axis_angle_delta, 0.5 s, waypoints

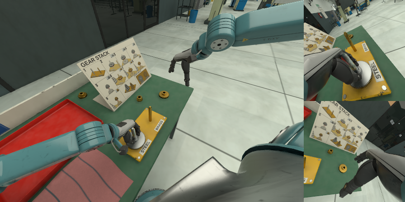R 465 -343 233, 0 0 -100, 100 0 0, 96, tips 15 -12 123, 21 106 124, 4 106 125. L 381 -74 46, -18 -18 -97, -71 71 0, 23, tips 14 -27 124, 24 -66 125, 6 -66 124. Base. Camera 153 -37 525, 60 -32 -73, -48 -88 0

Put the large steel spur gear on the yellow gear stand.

right position: 0.0 0.0 0.0
left position: 0.0 -0.1 -0.3; rotation: -1.00 0.07 0.00 0.4; gripper: 2.6; thumb: 0.0 0.1 0.0; index: 0.0 -0.1 0.0; middle: 0.0 -0.2 0.0
base: 0.0 0.0 0.0
